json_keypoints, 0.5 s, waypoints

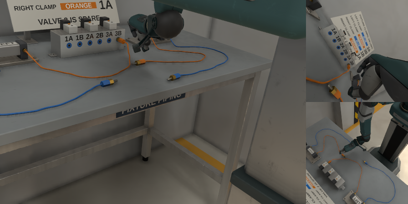R 562 -188 73, 47 -41 -78, 86 -1 52, 15, tips 17 26 107, 17 68 108, 6 44 74. Camera -226 462 358, 66 -62 -43, -65 -76 9
{"arm": {"points": [505.6, -138.4, 167.2, 546.8, -187.4, 64.2, 576.7, -187.8, 82.3], "thumb": [17.0, 25.9, 106.5], "index": [17.1, 68.2, 107.9], "middle": [5.7, 43.6, 74.2]}}

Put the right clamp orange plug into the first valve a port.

{"arm": {"points": [546.5, -163.8, 124.5, 533.0, -207.7, 12.2, 567.8, -205.9, 12.7], "thumb": [16.8, 25.7, 106.5], "index": [16.9, 68.0, 108.1], "middle": [5.7, 43.7, 74.5]}}
